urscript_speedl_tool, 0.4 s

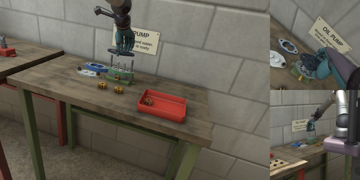R -36 240 810, 0 100 0, 22 0 98, 51, tips 16 15 125, 21 81 125, 4 80 126, -12 79 121, -28 76 109. Base. Camera 389, 7 47 88, 99 -14 0

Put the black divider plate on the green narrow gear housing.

speedl(in_tool([-0.007, -0.003, 0.013, 0.00, 0.00, 0.00]), a=5)
rq_move(157)
set_thumb([0.000, 0.000, 0.000])
set_index([0.000, 0.000, 0.000])
set_middle([0.000, 0.000, 0.000])
set_ring([0.000, 0.000, 0.000])
set_little([0.000, 0.000, 0.000])
set_base([0.000, 0.000, 0.000])
